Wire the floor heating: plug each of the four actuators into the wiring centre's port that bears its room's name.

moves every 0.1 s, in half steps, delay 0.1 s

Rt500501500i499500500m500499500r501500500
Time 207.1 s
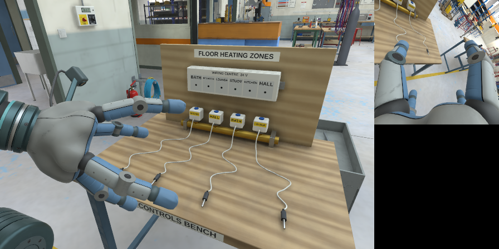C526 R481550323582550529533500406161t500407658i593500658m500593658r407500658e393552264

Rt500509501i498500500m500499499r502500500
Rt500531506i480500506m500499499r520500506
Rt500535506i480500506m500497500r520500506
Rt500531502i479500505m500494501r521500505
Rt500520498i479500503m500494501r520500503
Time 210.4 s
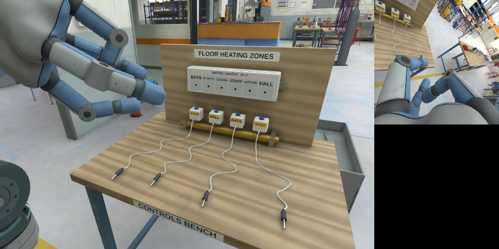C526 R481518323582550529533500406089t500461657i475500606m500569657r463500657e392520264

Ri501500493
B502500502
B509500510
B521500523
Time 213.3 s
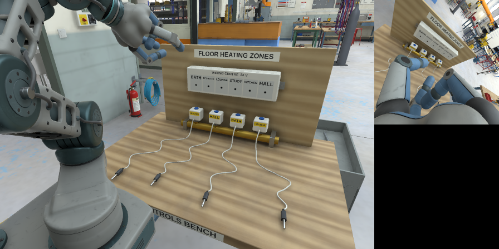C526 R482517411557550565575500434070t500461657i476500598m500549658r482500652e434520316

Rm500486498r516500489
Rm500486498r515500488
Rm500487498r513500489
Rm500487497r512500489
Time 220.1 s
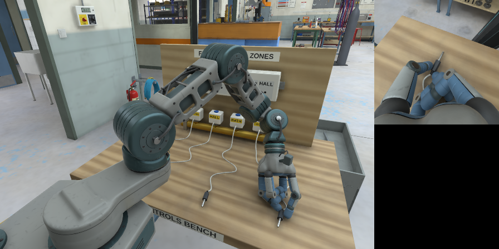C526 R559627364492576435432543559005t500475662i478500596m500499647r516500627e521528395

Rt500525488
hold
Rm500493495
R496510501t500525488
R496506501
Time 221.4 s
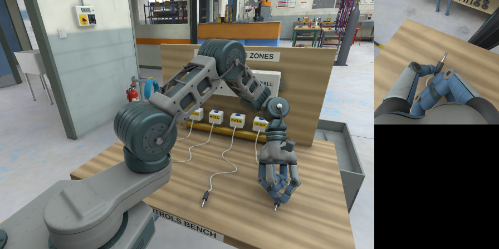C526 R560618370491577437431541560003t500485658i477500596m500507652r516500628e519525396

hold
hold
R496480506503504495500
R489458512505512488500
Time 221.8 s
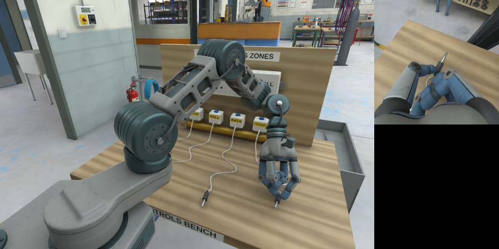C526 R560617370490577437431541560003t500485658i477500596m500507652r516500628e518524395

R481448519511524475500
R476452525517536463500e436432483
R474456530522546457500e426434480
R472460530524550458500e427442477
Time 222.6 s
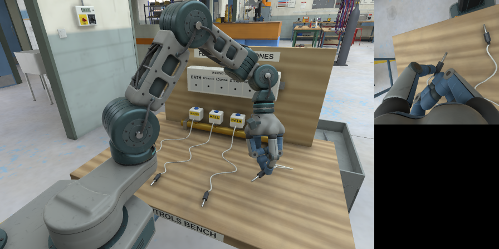C526 R551600382503593463499537593003t500485658i477500596m500507652r516500628e491501387

R469466540531560473500
R466466543532560475500
R466466545531560479500
R466466545532560483500
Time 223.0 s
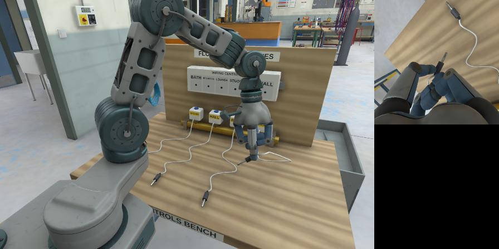C526 R544593392510598481544512589003t500485658i477500596m500507652r516500628e476495382

R465468547535560484500
R466468549536560486500
R466468549537560490500
R467470548538560494500
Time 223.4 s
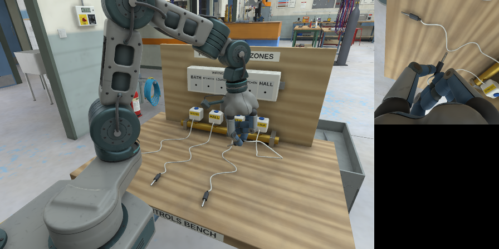C526 R537586402517598499578487561003t500485658i477500596m500507652r516500628e463492378

R468472550539560498500
R469472552540558502500
R471474552541558503500
R471476552542558505500
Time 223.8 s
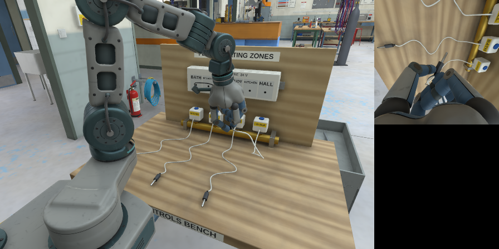C526 R530580414523596518595474518003t500485658i477500596m500507652r516500628e452491376

R473476553541558510500
R474476555538558513500
R476476561533560519500
R476474569530560520500
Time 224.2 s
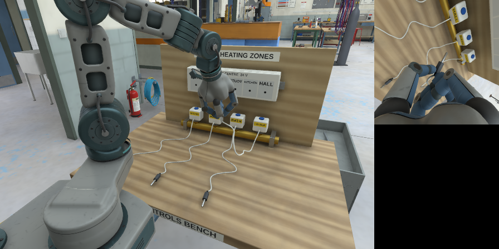C526 R525575425527590534594483470003t500485658i477500596m500507652r516500628e446491375

R482474586523550518500
R487474597515536514500
R498482585507520508500
R508490563
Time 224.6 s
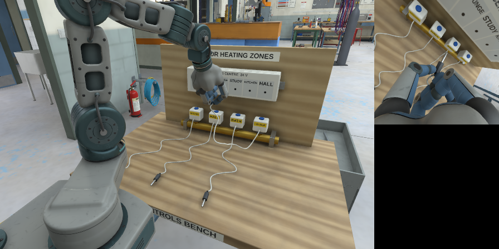C526 R521569444528589537580499440003t500485658i477500596m500507652r516500628e448491379

R512496536
R508498518
R504500507
R503500503
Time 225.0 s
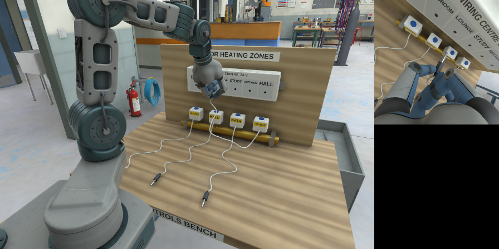C526 R523568451528589537579500439003t500485658i477500596m500507652r516500628e451492382

R503500501
hold
hold
R506500519
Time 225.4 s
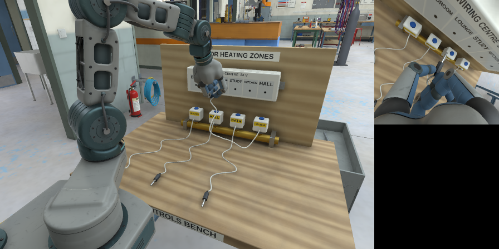C526 R523568451528588537579500439003t500485658i477500596m500507652r516500628e451492382

R512502538500502500500
R516504548
R511502541500502500500
R506500525
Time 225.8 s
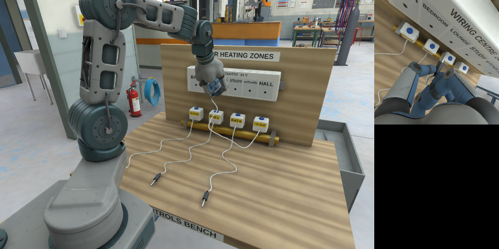C526 R526569460529589536579500438003t500485658i477500596m500507652r516500628e456494387

R504500511
hold
hold
hold
R502496506502500499500
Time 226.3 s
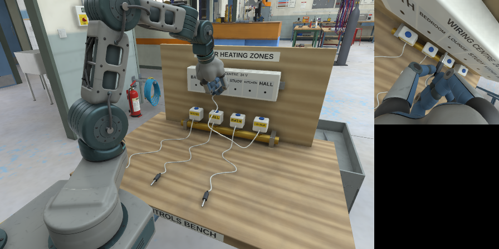C526 R526569461529589536578500438003t500485658i477500596m500507652r516500628e457494388

R504494513
R507496516
R507498516
R507500516
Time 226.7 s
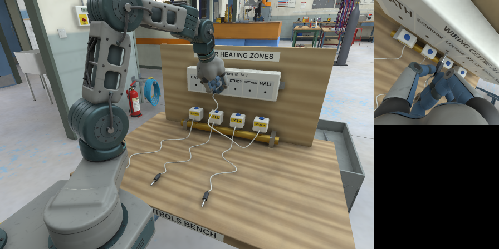C526 R527568464529588537578500438003t500485658i477500596m500507652r516500628e459495390

R507500515
R505500509
hold
hold
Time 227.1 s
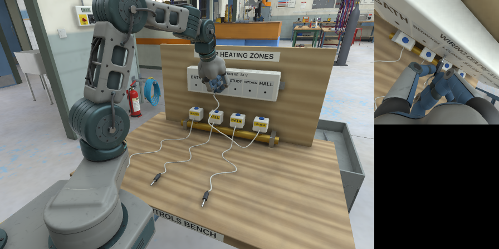C526 R528568466529588537578500438003t500485658i477500596m500507652r516500628e460496391

R505500509
R508500518500502500500
R511500526
R514500531
R514502531
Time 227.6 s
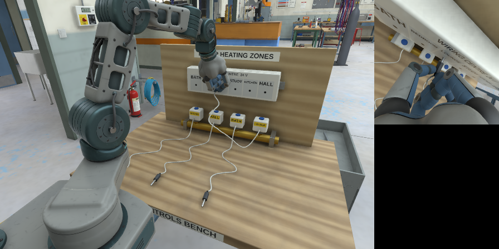C526 R529568469529589536578500437003t500485658i477500596m500507651r516500628e463497394

R517502534
R515504527
R508502518
hold
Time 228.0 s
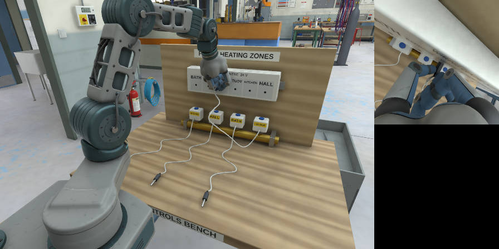C526 R531568471529589536578500437003t500485658i477500596m500507651r516500628e464498396

hold
R506502511
R502502506
R500500500
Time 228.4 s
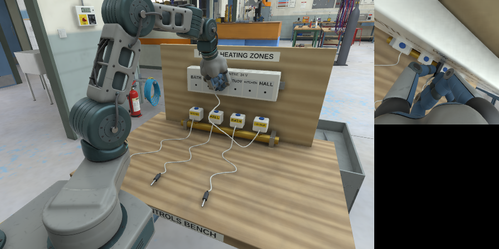C526 R531568471529589536578500437003t500485658i477500596m500507651r516500628e464498395

R499500496
R499500496
hold
hold
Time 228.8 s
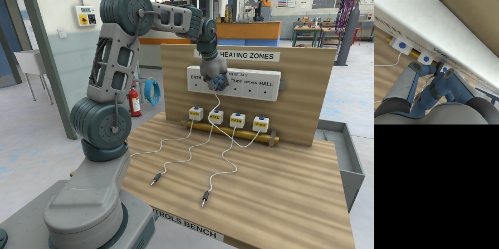C526 R531568471529588537578500437003t500485658i477500596m500507651r516500628e463497395

Rt500491498m500487491
hold
Rt500491497
Rt500490497m500490492
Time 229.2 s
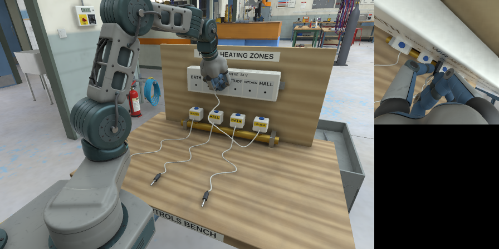C526 R531568470530588537578500437006t500478656i477500596m500503649r516500628e463497395

Rt500483501m500491493
Rt500488503m500490493
Rm500490492
Rt500499502m500490492
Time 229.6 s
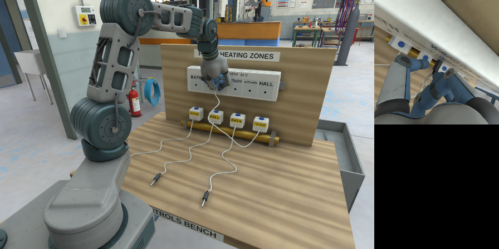C526 R531568470530588537577500437020t500461657i477500596m500500646r516500628e463497394

Rm500489491
hold
Rm500489490
Rm500488490
R492498502
R487490485
R480484464498496501500
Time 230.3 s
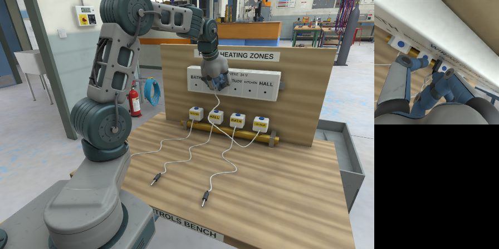C526 R530567469529588537578500437017t500461658i477500596m500497644r516500627e462497393

R480488437490482495500
R482498424478466490500
R485508427469456489500e477494480
R487514439463450489500m500491492
